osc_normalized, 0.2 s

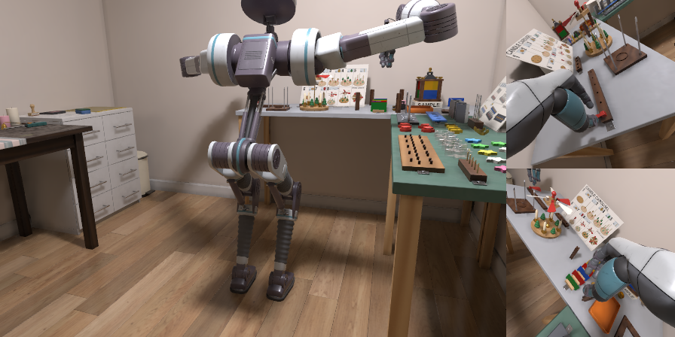R 553 -519 1058, 0 0 -100, 91 42 0, 24, tips 21 36 153, 34 80 154, 9 80 154. L 833 294 877, 0 -1 -100, -7 100 -1, 8, tips 22 -38 153, 24 -78 155, 9 -54 92. Base. Camera -1492 -496 1032, 91 32 -26, 33 -94 -2

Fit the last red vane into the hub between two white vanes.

[0.000, 0.000, 0.000, 0.000, 0.000, 0.000, 0.58, 0.000, 0.000, 0.000, 0.000, 0.000, 0.000, 0.000, 0.000, 0.000, -0.032, -0.011, -0.038, 0.000, 0.000, 0.000, 0.87, 0.000, 0.000, 0.000, 0.000, 0.000, 0.000, 0.000, 0.000, 0.000, 0.000, 0.000, 0.000]
